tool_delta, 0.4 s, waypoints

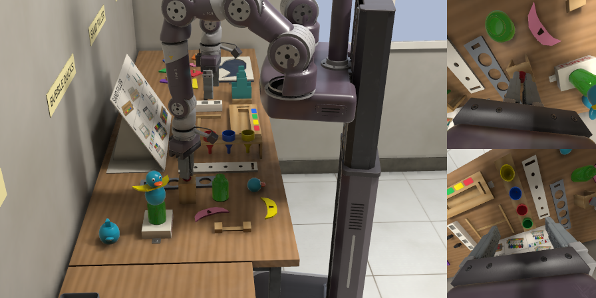R -48 711 1696, 0 100 0, -16 0 -99, 94. L -121 867 1431, 1 100 0, -50 0 -87, 12. Base. Camera 963, -1 48 88, 100 1 0

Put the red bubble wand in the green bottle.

R500500500500500500500 L511493416499500502489 B500500500
